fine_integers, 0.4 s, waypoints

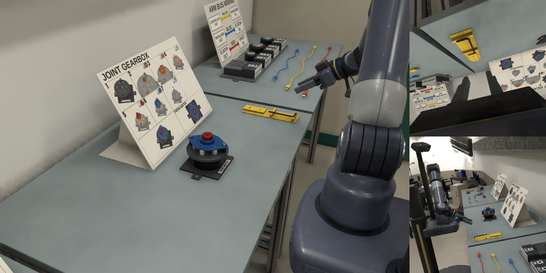R 280 -427 133, 81 -2 -58, 2 100 -1, 40. Base. Camera 114 700 584, 36 -78 -51, -91 -42 0
28003,-42696,13322,212,21930,-213,3971,0,0,0

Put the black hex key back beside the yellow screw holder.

done
